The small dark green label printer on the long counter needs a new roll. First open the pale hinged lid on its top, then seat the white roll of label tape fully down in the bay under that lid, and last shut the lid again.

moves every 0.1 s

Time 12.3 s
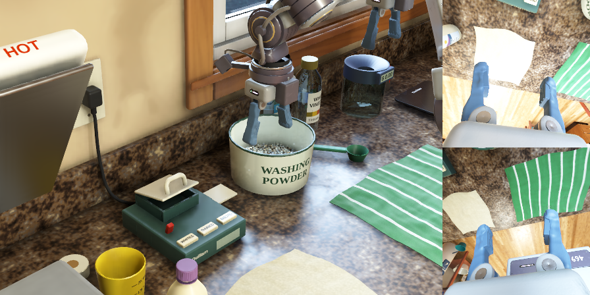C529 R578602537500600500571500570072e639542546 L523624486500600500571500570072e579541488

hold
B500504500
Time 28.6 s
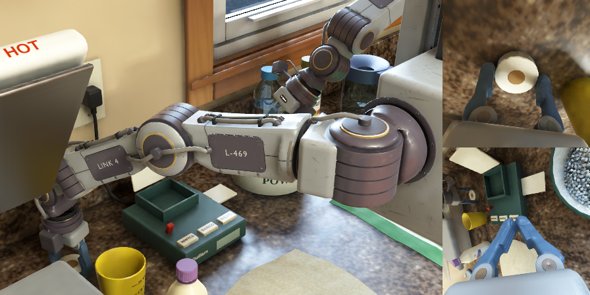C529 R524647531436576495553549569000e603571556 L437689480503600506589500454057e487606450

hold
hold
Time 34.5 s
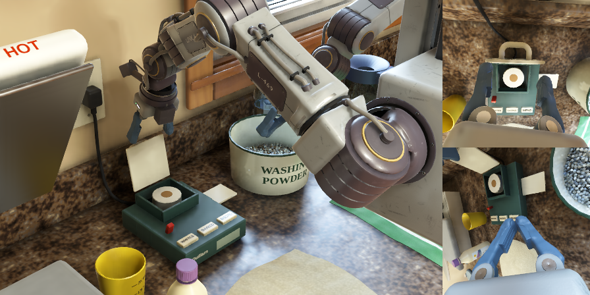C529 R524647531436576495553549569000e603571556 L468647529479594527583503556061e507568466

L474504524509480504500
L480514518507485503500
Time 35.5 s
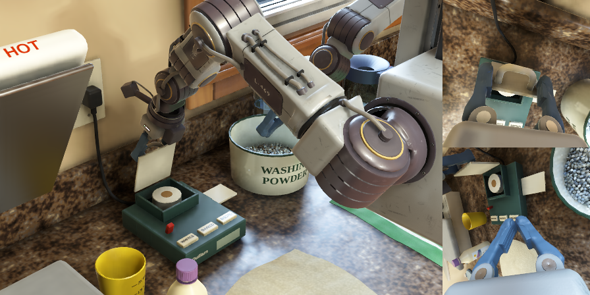C529 R524647531436576495553549569000e603571556 L471656526470591530570500571061e505569465

L529518472494501494500
L526524474492500492500
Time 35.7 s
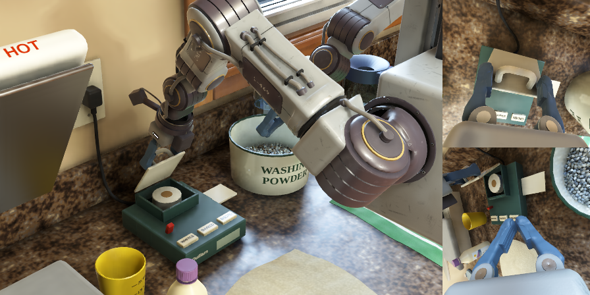C529 R524647531436576495553549569000e603571556 L476659522472592528571500571061e505567464

L523529477491500491500
L519531481491500491500
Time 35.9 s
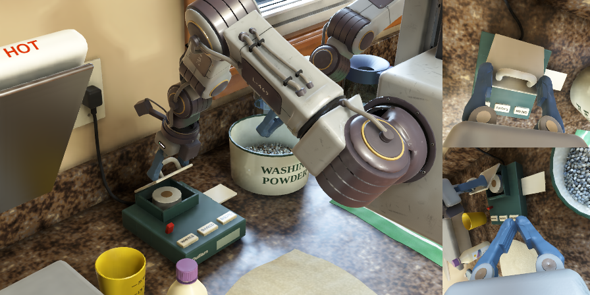C529 R524647531436576495553549569000e603571556 L479663518476594524570500571061e504568464

L515529486492500492500
L510526491
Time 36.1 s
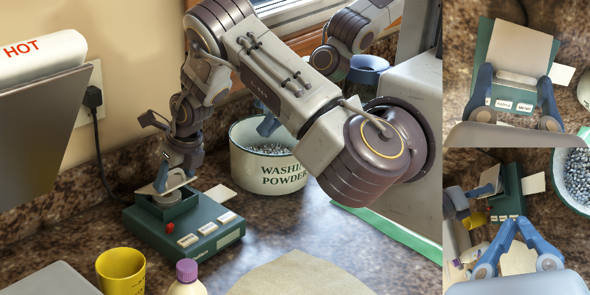C529 R524647531436576495553549569000e603571556 L482667516481596519571500571061e504570464

L506521495496500496500
L503518497
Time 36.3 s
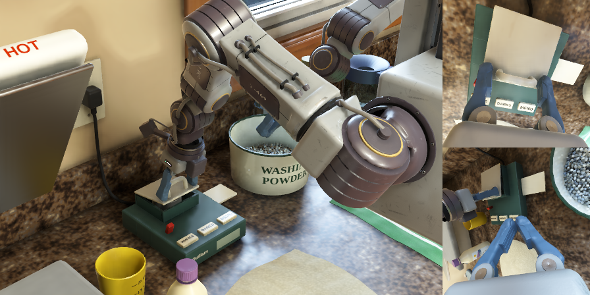C529 R524647531436577495553549569000e603571556 L483671515483597517570500571061e503573466

L502516498498500498500
L501516499
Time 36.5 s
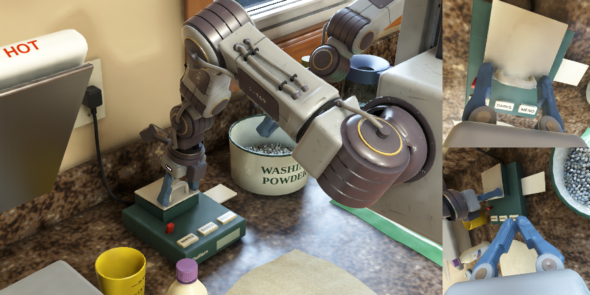C529 R524647531436576495553549569000e603571556 L483673514484597516571500571061e503574466

L501515499499500499500
L501514499
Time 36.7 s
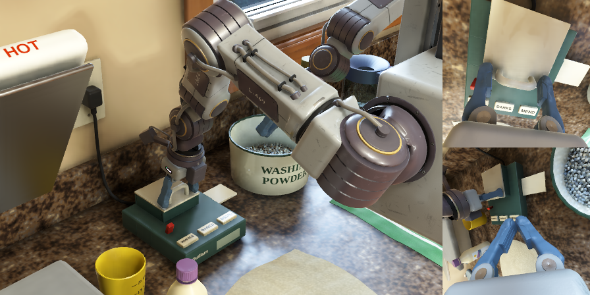C529 R524647531436576495553549569000e603571556 L483674514485598516570500571062e503575466

hold
hold
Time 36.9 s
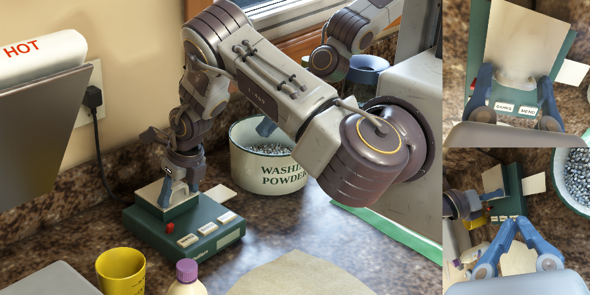C529 R523647531436576495553549569000e603571556 L483674514485598515570500571062e503575466

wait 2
R502500500500500500540 L501504499499500500510
R501500500500500500540 L501494498
